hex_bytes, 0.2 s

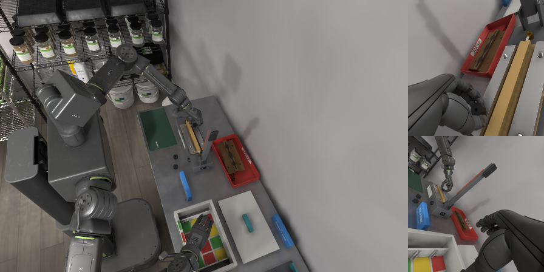R 42 937 266, 17 89 42, 34 -45 83, 81, tips 13 -11 103, 18 89 104, 3 89 105, -11 90 102, -24 88 86. L 21 1045 845, -1 100 1, -98 -1 20, 16, tips 13 -26 104, 21 -53 105, 5 -55 105, -9 -36 47, -18 -35 43. Base. Camera 1978, 5 80 59, 100 -7 0

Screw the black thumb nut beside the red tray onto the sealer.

7FB7FD8018008008000008008008008008008008008008008008008008008008007F67F17FF8077F9B2EFC9800800800800800800800800800800800800800800800800800800
